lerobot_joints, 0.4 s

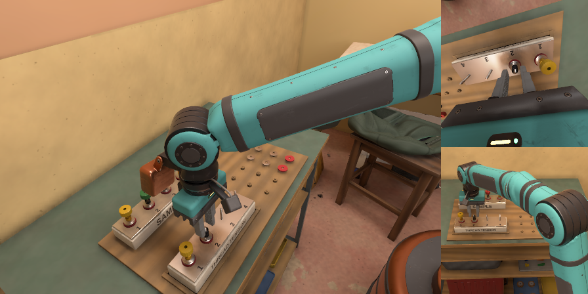R joints -16 19 91 0 70 32, 802 209 816, 0 0 -100, 28 96 0, 25. Camera 646 530 1279, 27 -76 -59, -95 -30 -4
{"j1.pos": -15.8, "j2.pos": 18.9, "j3.pos": 90.9, "j4.pos": -0.1, "j5.pos": 70.0, "j6.pos": 32.3, "grip.pos": 23}

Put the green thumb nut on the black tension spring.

{"j1.pos": -11.2, "j2.pos": 19.0, "j3.pos": 87.3, "j4.pos": 0.2, "j5.pos": 73.2, "j6.pos": 27.6, "grip.pos": 35}
